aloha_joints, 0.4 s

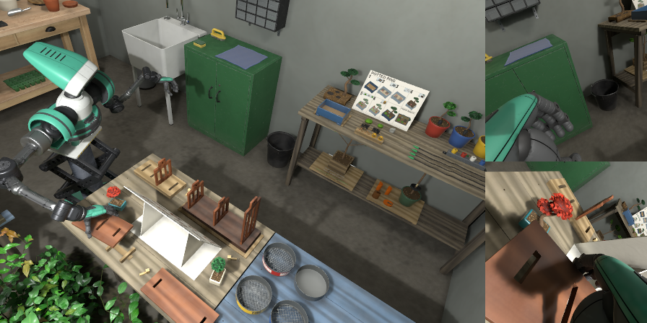R joints 55 94 -45 78 130 -78 -99, 447 -538 941, 25 -8 -96, 26 97 -1, 96, tips 17 -20 120, 21 114 119, 4 111 122, -13 111 120, -28 102 104. L joints -2 30 49 133 24 -91 44, 388 531 951, 38 -2 -92, -48 -86 -18, 29, tips 15 -24 124, 21 -69 125, 4 -69 125, -12 -69 122, -28 -72 109. Torso joints 202. Base. Camera 1083 -1204 2112, -7 72 -69, 98 18 9
[-0.028, 0.516, 0.854, 2.328, 0.422, -1.595, 0.767, 0.31, 0.015, -0.024, 0.124, 0.021, -0.069, 0.125, 0.004, -0.069, 0.125, -0.012, -0.069, 0.122, -0.028, -0.072, 0.109, 0.956, 1.642, -0.784, 1.360, 2.274, -1.361, -1.726, 1.00, 0.017, -0.020, 0.120, 0.021, 0.114, 0.119, 0.004, 0.111, 0.122, -0.013, 0.111, 0.120, -0.028, 0.102, 0.104, 0.202, 0.000, 0.000, 0.000]

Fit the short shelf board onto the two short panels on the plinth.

[-0.028, 0.516, 0.854, 2.328, 0.422, -1.594, 0.767, 0.31, 0.015, -0.024, 0.124, 0.021, -0.069, 0.125, 0.004, -0.069, 0.125, -0.012, -0.069, 0.122, -0.028, -0.071, 0.109, 1.002, 1.870, -0.813, 1.684, 2.442, -1.404, -1.764, 1.00, 0.015, -0.006, 0.124, 0.021, 0.104, 0.123, 0.004, 0.103, 0.124, -0.013, 0.105, 0.122, -0.028, 0.102, 0.104, 0.202, 0.000, 0.000, 0.000]
